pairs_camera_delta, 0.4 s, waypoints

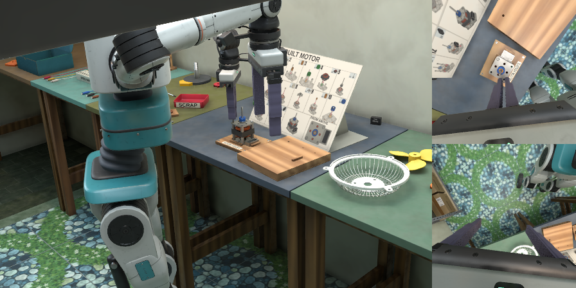R 115 -56 1266, 7 92 39, -17 -38 91, 128. L 57 -100 1913, 7 91 41, -23 41 -88, 8. Base. Camera 771, -6 -92 -39

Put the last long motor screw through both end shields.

R: position x=+0 y=+0 z=+0 | L: position x=+2 y=+12 z=+6 rotation rx=-1.1 ry=+0.2 rz=+0.1 grip=-8 | base forward=+0 left=+0 turn_left=+0.0
